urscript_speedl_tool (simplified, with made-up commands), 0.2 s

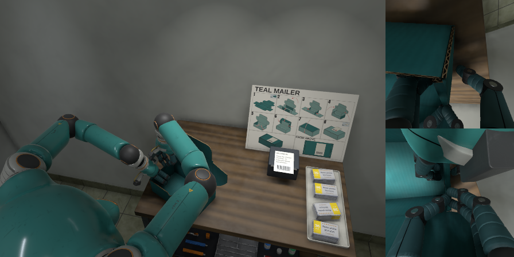R -157 901 834, -8 99 9, -76 -12 63, 0, tips 0 -6 144, 12 3 146, -12 3 146. L -183 961 807, 37 89 27, -73 9 68, 22, tips 0 20 146, 12 -20 147, -12 -19 146. Base. Camera 1791, -4 65 76, 100 6 0

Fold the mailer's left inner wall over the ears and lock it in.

right: speedl(in_tool([0.000, 0.000, 0.000, 0.00, 0.00, 0.00]), a=5)
right: rq_move(255)
right: set_thumb([0.000, 0.000, 0.000])
right: set_index([0.000, 0.000, 0.000])
right: set_middle([0.000, 0.000, 0.000])
left: speedl(in_tool([-0.002, 0.001, -0.019, 0.18, -0.02, -0.02]), a=5)
left: rq_move(211)
left: set_thumb([0.000, 0.000, 0.000])
left: set_index([0.000, 0.000, 0.000])
left: set_middle([0.000, 0.000, 0.000])
set_base([0.000, 0.000, 0.00])
